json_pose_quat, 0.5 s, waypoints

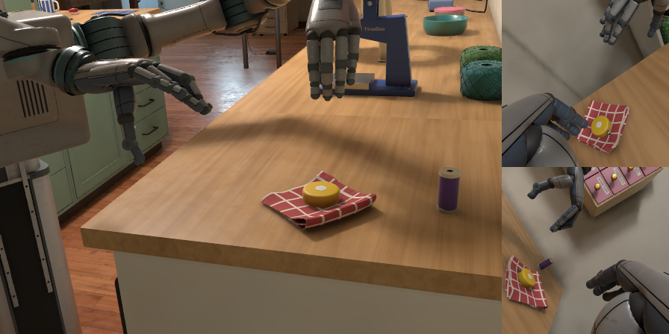R 509 73 126, 62 11 -78, 57 61 54, 93, tips 15 -10 122, 21 103 119, 4 105 123, -13 106 120, -28 101 98. L 544 320 143, 0 -1 -100, -64 76 -1, 73, tips 15 -3 122, 22 -92 122, 4 -92 123, -13 -93 120, -28 -92 103. Camera 1128 -291 354, -72 58 -37, 64 76 -6
{"right": {"position": [0.509, 0.073, 0.126], "rotation": [0.274, 0.397, 0.855, 0.192], "gripper": 0.093, "thumb": [0.015, -0.010, 0.122], "index": [0.021, 0.103, 0.119], "middle": [0.004, 0.105, 0.123], "ring": [-0.013, 0.106, 0.120], "little": [-0.028, 0.101, 0.098]}, "left": {"position": [0.544, 0.320, 0.143], "rotation": [0.002, 0.343, -0.939, 0.004], "gripper": 0.073, "thumb": [0.015, -0.003, 0.122], "index": [0.022, -0.092, 0.122], "middle": [0.004, -0.092, 0.123], "ring": [-0.013, -0.093, 0.120], "little": [-0.028, -0.092, 0.103]}}

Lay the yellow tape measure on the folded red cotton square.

{"done": true}
